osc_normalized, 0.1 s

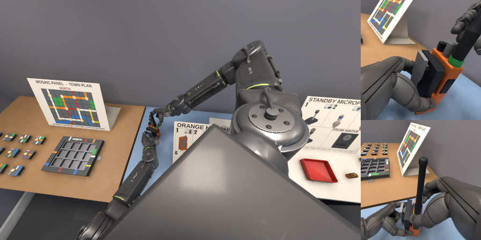R 446 -209 157, -1 57 -82, 100 2 0, 32, tips 12 17 105, 20 62 105, 5 62 105, -9 34 53, -18 33 48. L 458 -184 47, 28 -78 -56, -94 -34 0, 51, tips 14 -8 104, 21 -72 105, 6 -72 106, -9 -36 47, -18 -35 42. Base. Head -45 57. Camera 101 -52 738, 38 -39 -84, -71 -70 0

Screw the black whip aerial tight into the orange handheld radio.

[0.000, -0.053, 0.044, 0.000, 0.000, 0.000, 0.21, 0.000, 0.000, 0.000, 0.000, 0.000, 0.000, 0.000, 0.000, 0.000, 0.000, 0.000, 0.009, 0.000, 0.000, 0.000, 0.000, 0.000, 0.000, 0.000, 0.000, 0.000, 0.09, 0.000, 0.000, 0.000, 0.000, 0.000, 0.000, 0.000, 0.000, 0.000, 0.000, 0.000, 0.000, 0.000, 0.000, 0.000, 0.000, 0.000, 0.000, 0.000, 0.000]
